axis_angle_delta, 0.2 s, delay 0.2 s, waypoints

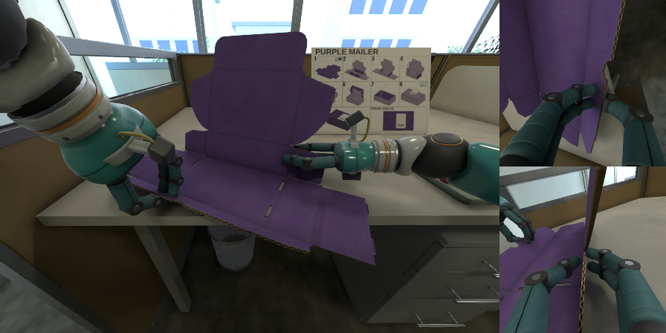R 509 -88 47, 34 92 -19, 91 -37 -18, 7, tips 0 -12 145, 12 12 146, -12 14 146. L 413 130 48, 45 -17 -88, -80 36 -48, 0, tips 0 26 144, 12 12 139, -12 11 140. Base. Head 0 32. Camera 191 0 223, 85 0 -53, 0 -100 0

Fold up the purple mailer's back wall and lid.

right position: 0.0 -5.0 0.0; rotation: -0.09 0.95 0.29 7.0; gripper: 3.1; thumb: 0.0 -1.2 0.0; index: 0.0 1.3 0.0; middle: 0.0 0.9 0.0
left position: 0.0 0.0 -0.2; rotation: 0.96 0.02 0.28 0.4; gripper: 0.1; thumb: 0.0 -1.8 -0.6; index: 0.0 0.9 -0.5; middle: 0.0 0.9 -0.6
base: 0.1 0.0 0.0
